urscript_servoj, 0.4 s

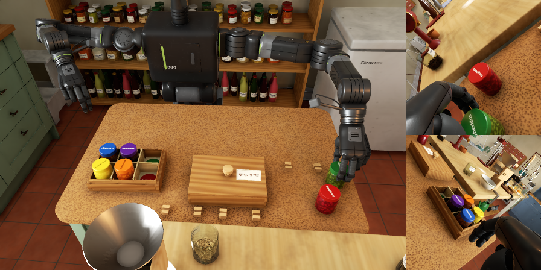R joints 45 97 -17 131 102 -52 7, 400 -281 994, 17 12 -98, 81 55 21, 63, tips 15 8 125, 24 85 126, 7 86 126, -10 40 66, -22 39 60. L joints 104 74 -87 76 86 -61 5, 570 527 922, 0 0 -100, -100 -3 0, 50, tips 15 -13 124, 24 -78 126, 6 -78 126, -10 -40 66, -21 -39 60. Torso joints 190. Base. Camera 1209 225 1590, -75 -10 -66, -11 99 -3
servoj([0.7901, 1.6886, -0.2994, 2.2892, 1.7776, -0.9070, 0.1262]) # right
rq_move(89) # right
set_thumb([0.015, 0.008, 0.125]) # right
set_index([0.024, 0.085, 0.126]) # right
set_middle([0.007, 0.086, 0.126]) # right
set_ring([-0.010, 0.040, 0.066]) # right
set_little([-0.022, 0.039, 0.060]) # right
servoj([1.8187, 1.2858, -1.5173, 1.3323, 1.5089, -1.0701, 0.0827]) # left
rq_move(122) # left
set_thumb([0.015, -0.013, 0.124]) # left
set_index([0.024, -0.078, 0.126]) # left
set_middle([0.006, -0.078, 0.126]) # left
set_ring([-0.010, -0.040, 0.066]) # left
set_little([-0.021, -0.039, 0.060]) # left
set_torso([0.190])
set_base([0.000, 0.000, 0.0000])

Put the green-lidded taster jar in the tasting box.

set_ring([-0.010, 0.040, 0.065]) # right
set_little([-0.021, 0.039, 0.060]) # right
rq_move(171) # left
set_thumb([0.017, -0.036, 0.120]) # left
set_index([0.023, -0.067, 0.124]) # left
set_middle([0.006, -0.066, 0.123]) # left
set_ring([-0.010, -0.040, 0.063]) # left
set_little([-0.020, -0.039, 0.057]) # left
set_base([0.000, 0.000, 0.0001])
